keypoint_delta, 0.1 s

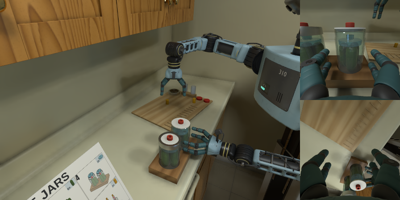R 109 410 882, -1 100 -1, 99 1 -12, 100, tips 18 -58 131, 19 58 131, -19 58 131, -19 -58 131. L 165 542 660, -87 0 50, 50 1 87, 97, tips 19 56 131, 19 -56 131, -19 -56 131, -19 56 131. Base. Camera 622, -1 46 89, 100 3 0

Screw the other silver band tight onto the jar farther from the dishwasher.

R509504571505500485498498520t500500500i500500500m500499500r500500500 L467499522497498494502500501t500500500i500500500m500500500r500501500 B500500500
